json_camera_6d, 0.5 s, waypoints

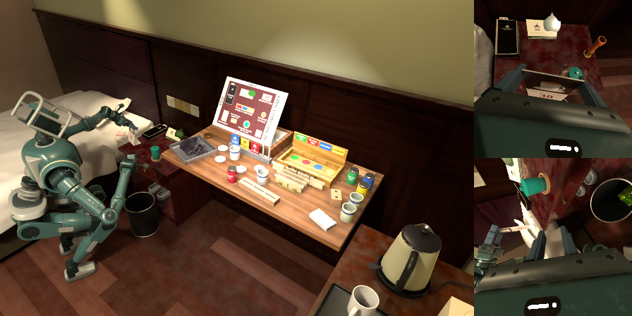R -634 32 1892, -13 -2 99, 9 100 3, 30. L -712 -225 2070, 59 32 74, 59 46 -66, 100. Base. Camera 1239, 0 -82 -57
{"right": {"position": [-0.634, 0.032, 1.892], "rotation": [0.987, -0.094, 0.126, 0.091, 0.995, 0.030], "gripper": 0.030}, "left": {"position": [-0.712, -0.225, 2.070], "rotation": [0.557, -0.827, -0.083, 0.589, 0.463, -0.662], "gripper": 0.100}, "base": [0.000, 0.000, 0.000]}

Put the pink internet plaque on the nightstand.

{"right": {"position": [-0.634, 0.031, 1.891], "rotation": [0.987, -0.095, 0.126, 0.092, 0.995, 0.031], "gripper": 0.030}, "left": {"position": [-0.712, -0.226, 2.070], "rotation": [0.556, -0.827, -0.083, 0.589, 0.463, -0.663], "gripper": 0.096}, "base": [0.000, 0.000, 0.065]}
